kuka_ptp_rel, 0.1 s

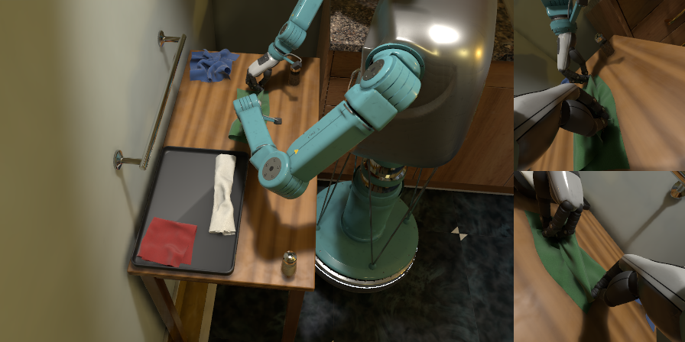R joints 77 34 -113 102 23 -43 74, 467 -96 24, -1 0 -100, 87 50 -1, 0, tips 9 53 119, 19 42 121, 2 58 126. L joints 44 34 -67 96 60 -47 -20, 428 64 16, 0 -2 -100, -33 94 -2, 0, tips 15 -46 122, 23 -55 125, 4 -54 125. Torso joints 304. Base. Camera 83 983 1107, 20 -56 -81, -94 -34 0

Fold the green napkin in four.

L: PTP_REL {A1 -0.12, A2 0.55, A3 0.07, A4 0.48, A5 0.18, A6 0.05, A7 -0.08}
L: GRIP(0.6)
L: SET_thumb({thumb_x -1.1, thumb_y 7.8, thumb_z 4.3})
L: SET_index({index_x 0.3, index_y -5.9, index_z 2.2})
L: SET_middle({middle_x -0.5, middle_y -4.3, middle_z 1.0})
